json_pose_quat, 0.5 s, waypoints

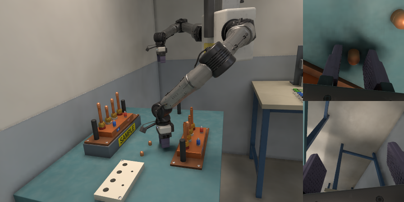R 308 -399 323, 0 0 -100, 0 -100 0, 94. L 485 323 22, 0 0 -100, 0 -100 0, 34. Base. Camera 675 1198 519, -16 -94 -30, -98 19 -8
{"right": {"position": [0.308, -0.399, 0.323], "rotation": [0.000, 1.000, 0.000, 0.000], "gripper": 0.094}, "left": {"position": [0.485, 0.323, 0.022], "rotation": [0.000, -1.000, 0.001, 0.001], "gripper": 0.034}, "base": [0.000, 0.000, 0.000]}

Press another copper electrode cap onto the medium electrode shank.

{"left": {"position": [0.485, 0.323, 0.015], "rotation": [0.000, -1.000, 0.004, -0.002], "gripper": 0.000}}
